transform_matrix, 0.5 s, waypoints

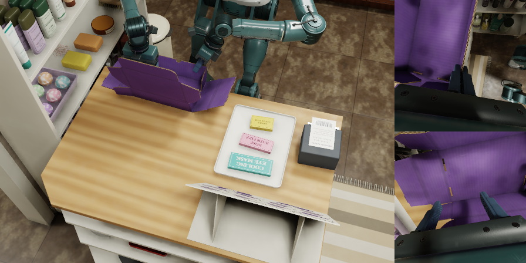R 604 -101 916, 0 0 -100, -11 99 0, 80. L 480 45 872, 26 -39 -88, -96 -5 -26, 3. Base. Camera 1482 544 2051, -51 -26 -82, -40 91 -4
right matrix: -0.994 -0.111 0.003 0.604 -0.111 0.994 0.000 -0.101 -0.003 0.000 -1.000 0.916; gripper: 0.080
left matrix: -0.058 -0.963 0.262 0.480 -0.918 -0.052 -0.393 0.045 0.392 -0.264 -0.881 0.872; gripper: 0.003
base: 0.000 0.000 0.000

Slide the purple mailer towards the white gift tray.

left matrix: -0.108 -0.964 0.242 0.483 -0.914 0.000 -0.407 0.105 0.392 -0.265 -0.881 0.871; gripper: 0.000
